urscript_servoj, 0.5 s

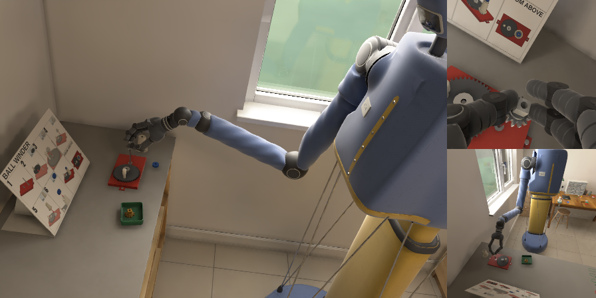R joints 12 6 14 97 -22 -56 78, 917 -400 139, 79 -3 -62, 23 -91 33, 8, tips 0 -15 177, 15 14 177, -15 18 178. Torso joints 885. Base. Camera 724 1002 1237, -11 -78 -61, -99 3 14
servoj([0.2021, 0.1089, 0.2436, 1.6921, -0.3816, -0.9770, 1.3553])
rq_move(242)
set_thumb([0.000, -0.015, 0.177])
set_index([0.015, 0.014, 0.177])
set_middle([-0.015, 0.018, 0.178])
set_torso([0.885])
set_base([0.000, 0.000, 0.0000])

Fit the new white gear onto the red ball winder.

servoj([0.1960, 0.1148, 0.2339, 1.6817, -0.3697, -0.9605, 1.3547])
rq_move(245)
set_thumb([0.000, -0.014, 0.177])
set_middle([-0.015, 0.016, 0.177])
set_base([0.000, 0.000, 0.0001])
